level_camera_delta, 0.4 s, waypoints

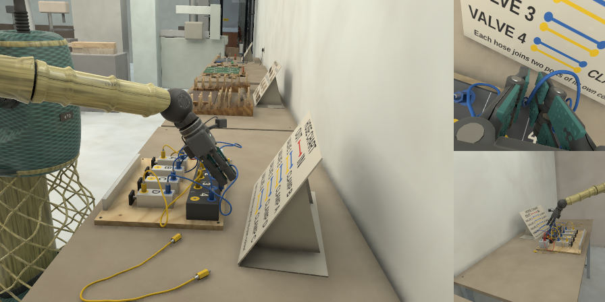R 8 391 921, 57 82 2, 3 0 -100, 12. Base. Camera 501, 1 33 94, 100 -3 0

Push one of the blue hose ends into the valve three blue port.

R486479511500500502495 B500500499
